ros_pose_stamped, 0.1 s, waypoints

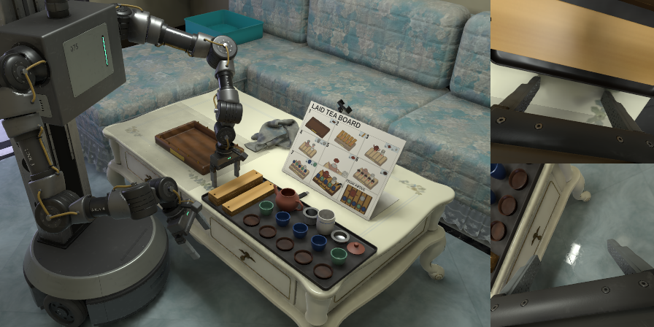R 558 -189 547, 47 14 -87, 13 -99 -9, 110. L 471 238 471, 0 0 -100, -48 -88 0, 100. Base. Camera 1033 -1146 1505, -28 79 -54, 94 33 0
right_pose: {position: {x: 0.5582, y: -0.1888, z: 0.5473}, orientation: {x: -0.965, y: -0.052, z: -0.248, w: 0.061}}
right_gripper: {position: 0.1100}
left_pose: {position: {x: 0.4706, y: 0.2382, z: 0.4710}, orientation: {x: -0.968, y: 0.250, z: 0.003, w: 0.001}}
left_gripper: {position: 0.1003}
base: {forward: 0.0000, left: 0.0000, turn_left: 0.000}

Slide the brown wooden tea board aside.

right_pose: {position: {x: 0.5583, y: -0.1885, z: 0.5468}, orientation: {x: -0.966, y: -0.050, z: -0.246, w: 0.061}}
left_pose: {position: {x: 0.4655, y: 0.2415, z: 0.4724}, orientation: {x: -0.968, y: 0.250, z: 0.003, w: 0.001}}
base: {forward: -0.0001, left: 0.0000, turn_left: 0.001}
